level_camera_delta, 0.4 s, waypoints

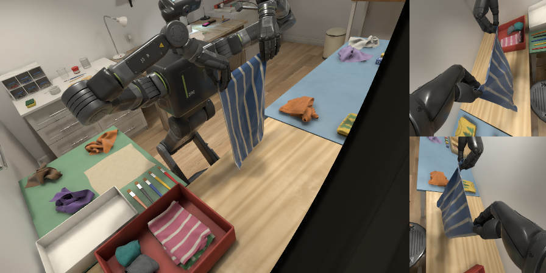R -14 389 720, 3 100 0, 100 -3 8, 0, tips 14 42 125, 21 51 126, 4 50 126, -13 47 122, -27 49 109. L 163 388 884, -1 100 -4, 15 4 99, 0, tips 13 -42 125, 19 -52 126, 4 -50 126, -12 -47 122, -27 -49 109. Base. Camera 1619, -11 64 76, 99 17 0

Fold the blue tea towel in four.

R512520486500508500500t504521491i498486494m501493497r500500500l500500500 L513519487501492500501t504477490i501516494m501509495r500500500l500500500 B500500500
